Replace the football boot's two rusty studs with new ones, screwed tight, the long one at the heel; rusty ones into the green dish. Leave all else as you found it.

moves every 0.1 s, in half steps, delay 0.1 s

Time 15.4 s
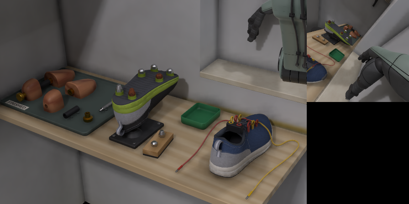C528 R586642605500600500416500554115t519487648i527625649m505626650r484626645e584622521

hold
Rm500498500
Ri497500500m500477498r500488501
Ri495500500m501448482r500451492
Ri493500499m502436455r502430465
Rm502454450r503441438
Rm502480464r504472445
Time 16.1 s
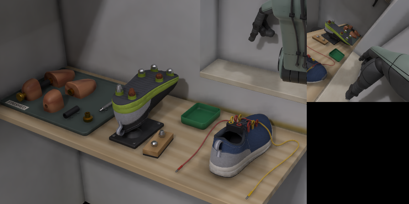C528 R586642605500600500416500554087t519487648i521622649m506563618r484563624e584622521

Rm501495486
Rm500498492r500500491
Ri500501500m500500494
R494494499500502500500t500503501i500497500m500500496
R485486494500506500500t500507501i500494500
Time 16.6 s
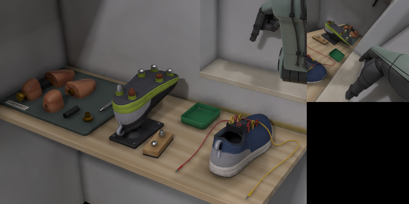C528 R586642605500600500416500554081t520487648i520621650m508552590r487548580e584622521

R462482487498514500500t500510501i500491500
R433482480498522501500t500511500i500490500
R408486471497534503500t500510500i500490500
R391492465497546503500t500510500i500490500
R384498461497556505500t500511500i500489500
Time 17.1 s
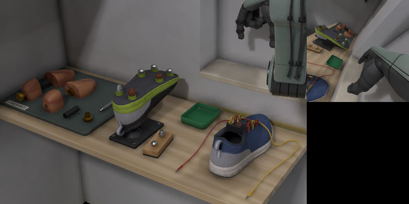C528 R569638599498600498430500571058t520502649i520606650m508552590r487548580e576627516

R384502461497560505500t500511500i500489500
R392504463497558505500t500511500i500489500
R401506468498552508500t500510500i500489500
R406508471498548508500t500510500i500489500
R409510469499544506500t500510500i500489500
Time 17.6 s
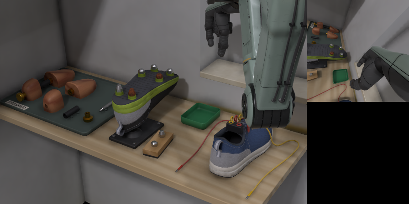C528 R539639590492600498476500597033t520518649i520589650m508552590r487548580e560637498

R407512469501540504500t500510500i500495500
R403514468501534504500t500510500i500495500
R395516466499526504500t500504499i501493499m500500499r500500499
R389522465500516502500t500499500i500498500m500501500
R387526464t500501500m500501500
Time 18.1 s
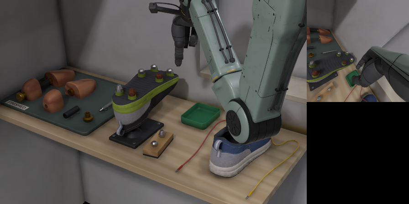C528 R512643581489599501508500600015t520531648i521577650m508552589r487548580e551639488

R395532466t500505499i500495499m500500501
R408534471t502521495i503480494m500499497r500500498
R433534480t500501500i500501500m500499500r500500501
R464530487t500496502r500500501
R487522495t499491503m500500502
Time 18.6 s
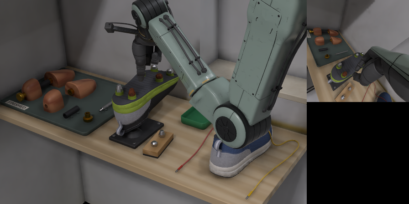C528 R488652573489599501509500600003t520540647i522570648m508552588r487548579e544638485

R496510499
hold
hold
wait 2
R494504501
R484512500500502500500
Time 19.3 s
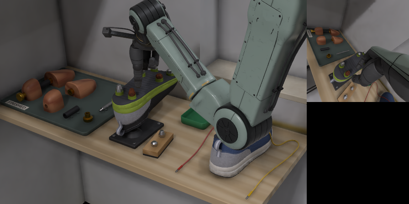C528 R487654573489599501509500600013t520533649i521578650m508552590r487548580e544639485

R475524500500504500500
R471534501500504500500
R481534502
R494528501
R502518499
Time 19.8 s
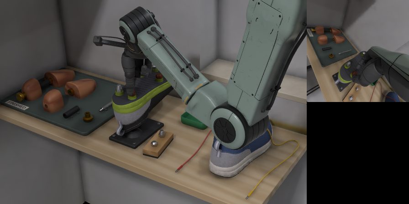C528 R481660573489599501511500599013t520533649i521578650m508552590r487548580e543638485

R502510499
hold
hold
hold
R500500500
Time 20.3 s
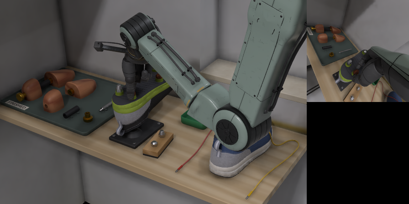C528 R481663573489599501511500599013t520533649i521578650m508552590r487548580e544639484

Rt500504499i500499500
Rt500507499i500496500
hold
R500500500500498500500i500496500
Rt500498500i501496500
R500500502500498500500i501496500
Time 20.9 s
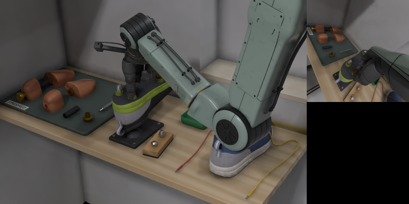C528 R481663573489599501511500599006t520538648i521574650m508552590r487548580e544639484

Rt500499500i500499500
R500500500500498500500t501517495i502485494m500500498r500500498
R500500498500496500500t504534487i506469486m500499496r500500496
R500500500500488498500t506545479i509459477
R500498500500478498500t505543479m500500496r500500496
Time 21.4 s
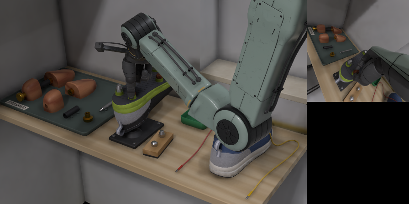C528 R481663573489599501508500600003t520539648i521570649m508552588r487549578e544639483

R498498500499466496500t505543479m500500496r500500497
R498498501499456494500m500500496r500500497
R498498501501452494500m500500496r500501497
R496500501502450492500
R496500499504450493500t502543479m500500496r500501497
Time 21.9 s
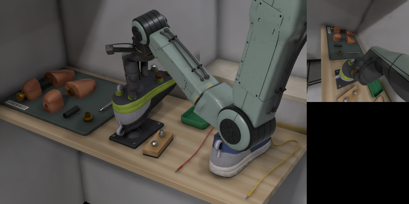C528 R481663573494600498476500597002t523540648i521570649m508552582r487549572e546639484

R496500499504450493500
R498500500504442493500t502542479m500500497r500501497
R499500498506434491500
R500500498508432492500m500501498r500501498
R500500500510432494500
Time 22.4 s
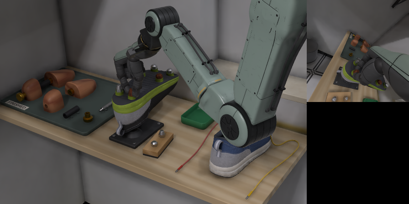C528 R481663573502600502429500571002t519540648i522570649m508552577r487550568e547639487

R502500500509430496500
R502500499509428496500
R502500500509426496500
R502500500509424498500
R504500501506422499500
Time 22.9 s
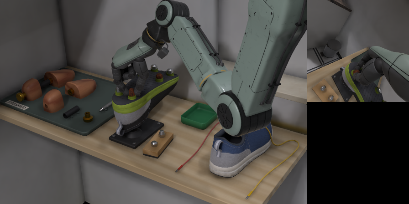C528 R480663572501599513401500511002t518540648i522570649m508553576r487551567e546636495

R503502503504418501500
R503502503502418500500
R503500505502432500500t507542479m500501500r499501500
R501500504500450500500
R501500504500474498500
